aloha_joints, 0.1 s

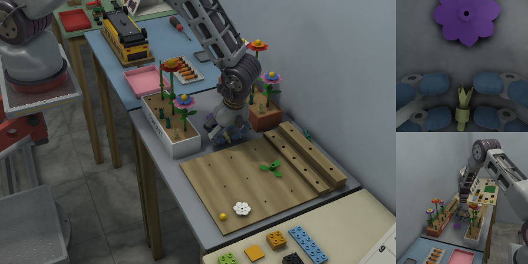R joints 45 53 92 15 46 -54, 720 -365 5, 1 25 -97, 100 -4 0, 20, tips 19 -19 131, 18 18 130, -18 19 131, -18 -18 131. Torso joints 408. Base. Camera 282 -1105 734, 33 69 -64, 90 -43 0
[0.779, 0.917, 1.614, 0.265, 0.799, -0.942, 0.16, 0.019, -0.019, 0.131, 0.018, 0.018, 0.130, -0.018, 0.019, 0.131, -0.018, -0.018, 0.131, 0.408, 0.000, 0.000, 0.000]

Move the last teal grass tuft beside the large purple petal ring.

[0.779, 0.897, 1.618, 0.261, 0.814, -0.936, 0.16, 0.019, -0.018, 0.130, 0.018, 0.018, 0.130, -0.018, 0.019, 0.130, -0.018, -0.018, 0.131, 0.408, 0.000, 0.000, 0.000]
